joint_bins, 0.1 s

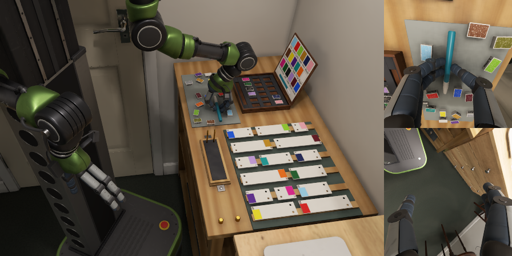R joints 7 -49 141 -1 -111 -2, 179 -233 1044, 36 -4 -93, 93 -9 36, 126, tips 0 -75 146, 12 74 147, -12 74 147. L joints 36 -4 77 -5 -113 -7, 283 377 843, 0 0 -100, -87 -49 0, 9, tips 0 13 145, 12 -13 147, -12 -13 147. Torso joints 838. Base. Camera 536 -556 1708, -25 65 -71, 93 38 2

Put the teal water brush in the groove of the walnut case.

128 128 128 128 128 128 255 128 128 128 128 128 128 128 128 128 128 127 131 128 127 128 0 128 128 128 128 128 128 128 128 128 128 128 128 128
